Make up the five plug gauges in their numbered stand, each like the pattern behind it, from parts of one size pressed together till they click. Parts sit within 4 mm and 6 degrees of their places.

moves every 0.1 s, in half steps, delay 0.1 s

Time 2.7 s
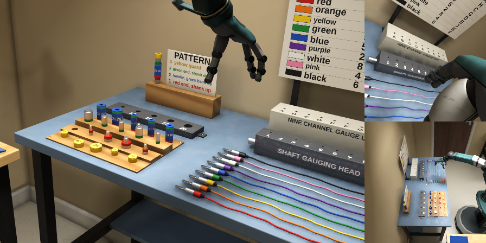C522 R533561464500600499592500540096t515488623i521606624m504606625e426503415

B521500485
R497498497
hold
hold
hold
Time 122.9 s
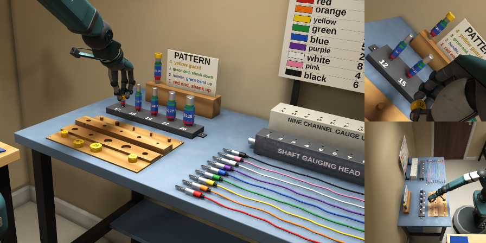C522 R459598541504600506544493590009t515535624i523560625m506558625e413506443

R484470601502490499500
R485472600503492500500
R487478593503492500500
R489488583503494500500
R491506557503496500500
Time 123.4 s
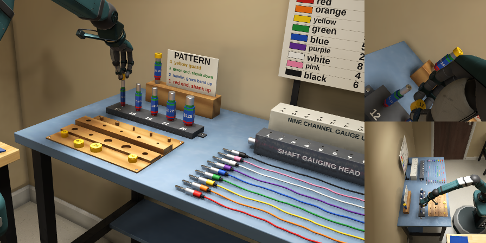C522 R456592565504600506537493593009t515535624i523560625m506558625e415515456

R496518529
R498514510
hold
hold
hold
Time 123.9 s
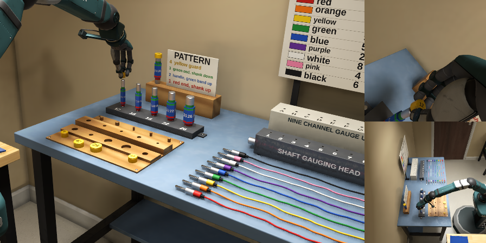C522 R455594573503600507535492593009t515535624i523560625m506558625e416520461

R500506500t501518493i499491497m500492496
R500512500497498500500t501520493i499490497m500491496
R501514502t501520492
R501514502
R502514499i497490496
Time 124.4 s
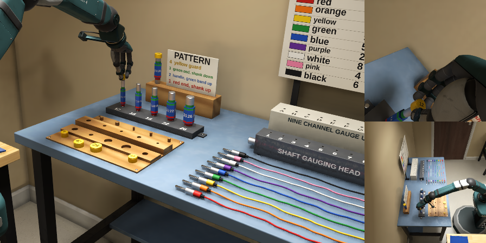C522 R455596573504600506534493594008t514536624i525559625m506558625e416521463

R500516497t502516495i498491497m500492496
R500516500t502512496i498492497m500493497
R500514500t503512496
R499514498t503514495
R499518498t503517494i498492497m499492496
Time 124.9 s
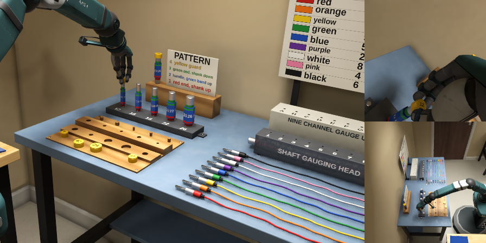C522 R455599573504600507534492594008t514535624i524559625m507558625e416522463

Rt503519493i498491497m499491496
Rt504520493i498490497
Ri498490496m500491496
Rt504519493
R502512499
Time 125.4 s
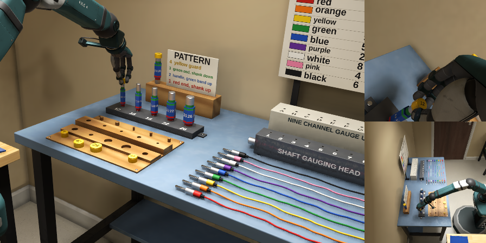C522 R455600573504600507534492594007t514536623i525559625m506558625e416522463

R502504499
R500496500
R501492502
R501488502
R500488500
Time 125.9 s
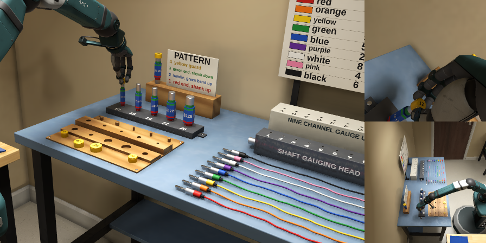C522 R455599573504600506534493594008t515536624i525559625m506558625e416522463

hold
hold
R500500500
Rt503514495i497491497m499493497
R500506500t501505499i499497499m500498499
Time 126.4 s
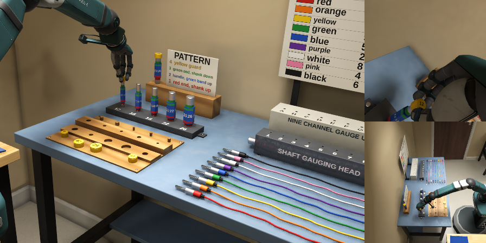C522 R455598573504600506534493594008t515536624i525560625m506558625e416522463

R500510500t500499500i500501500m500501500
Rt500497500i501503500m501503500
Rt500495500i500505500m500505500
Rt500493500i500507500m500509500
R500498500i499505500
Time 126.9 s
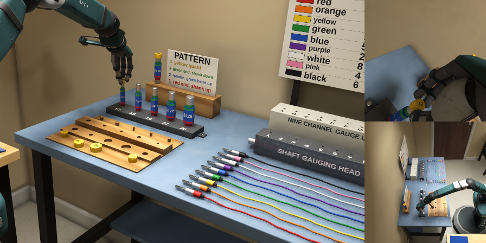C522 R455599573504600506534493594016t515532624i525564625m506562625e416522463

R500498500i499502500m500504500
R499492498
R499476498
R496464493
R479474463
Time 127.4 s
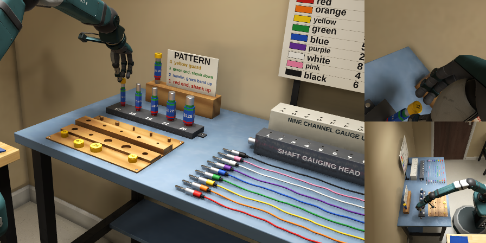C522 R454594573504600506534493594025t514527624i524567625m506567625e416520461

R458494433498498501500
R450514417498496501500
R447532414
R447540414498496501500
R447540414497494500500
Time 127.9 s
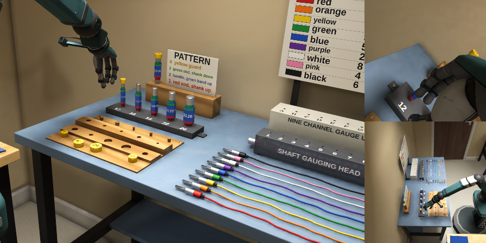C522 R441599551503600506532493595025t514527624i524567625m506567625e408507446

R446540415497494500500
R446542415498496501500
R447542416498496501500
R448542418497494500500
R452544423497494500500
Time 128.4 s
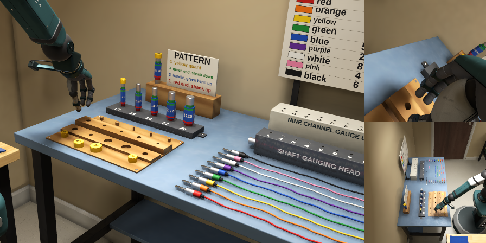C522 R427610528503600506527493596025t514527624i524567625m506567625e403500434

R458544433498494501500
R469538455
R482532476498498501500
R492520491
hold
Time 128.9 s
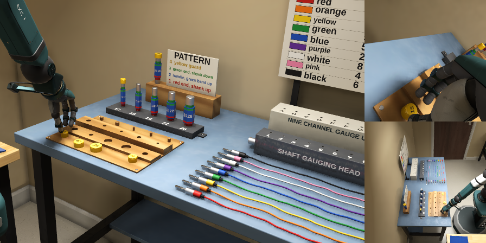C522 R420620517503600505524494597025t514527624i524567625m506567625e401499433

hold
hold
R499508498
R499516496
R499512493
R498506491
